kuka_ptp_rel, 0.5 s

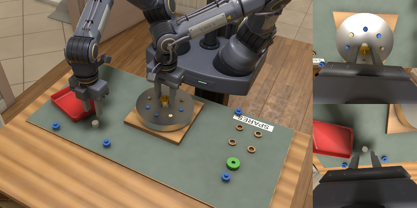R joints -10 51 2 59 -22 76 18, 607 -135 80, 0 0 -100, 0 100 0, 35. L joints -9 38 26 92 -35 69 -133, 457 40 88, 0 0 -100, -4 -100 0, 40. Torso joints 497. Base. Camera 1171 414 822, -63 -36 -69, -49 87 -1

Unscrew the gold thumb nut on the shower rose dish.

L: PTP_REL {A1 1.82, A2 0.76, A3 2.82, A4 -0.10, A5 -1.75, A6 0.94, A7 -13.87}
L: GRIP(0.0)
